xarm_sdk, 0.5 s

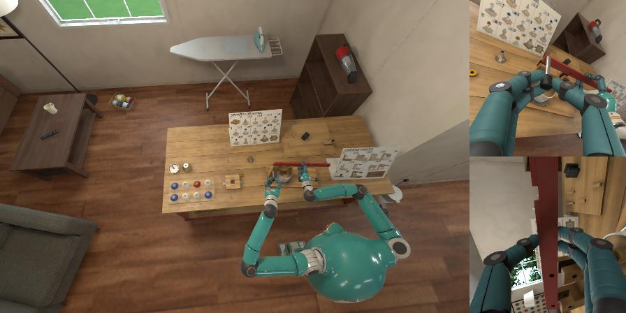R 575 130 1132, 96 -11 -27, -27 3 -96, 21, tips 0 -19 145, 12 19 146, -12 19 146. L 464 357 1210, 84 -32 -44, -7 -86 50, 7, tips 0 13 145, 12 -13 146, -12 -10 147. Base. Camera 118 643 2351, 42 -5 -91, -10 -100 1
right.set_servo_cartesian([575.4, 130.2, 1132.4, -105.5, -0.3, -96.7])
right.set_gripper_position(140)
right.move_thumb(0.0, -18.7, 145.1)
right.move_index(11.5, 19.2, 146.1)
right.move_middle(-11.5, 19.2, 146.1)
left.set_servo_cartesian([464.2, 357.0, 1210.2, 131.4, -48.0, 35.7])
left.set_gripper_position(46)
left.move_thumb(0.0, 12.7, 144.6)
left.move_index(11.5, -12.7, 146.4)
left.move_middle(-11.5, -9.6, 146.5)
base.move(0.0, 0.0, 0.0)

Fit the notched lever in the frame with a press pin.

right.set_servo_cartesian([578.4, 129.6, 1123.0, -102.2, 0.0, -96.7])
right.set_gripper_position(41)
right.move_thumb(0.0, 5.3, 134.3)
right.move_index(11.5, -2.4, 137.2)
right.move_middle(-11.5, -2.4, 137.2)
left.set_servo_cartesian([464.3, 357.1, 1210.2, 131.3, -48.0, 35.7])
left.set_gripper_position(0)
left.move_thumb(0.0, -5.3, 136.6)
left.move_index(11.5, 5.3, 137.4)
left.move_middle(-11.5, 6.1, 139.6)
base.move(0.1, 0.0, 0.0)
